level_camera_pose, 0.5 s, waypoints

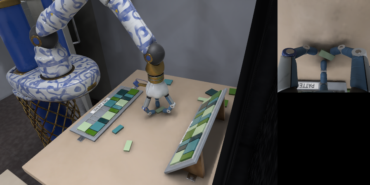R 22 517 628, 0 100 1, 85 0 53, 37, tips 0 -26 132, 23 13 133, -23 13 133. Base. Camera 523, -6 55 83, 99 12 0
R506629407500600501585500553037t500500500i500500500m500500500 B500500500

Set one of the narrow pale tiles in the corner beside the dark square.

R505629407500600501585500553004t500507500i493496499m508496499
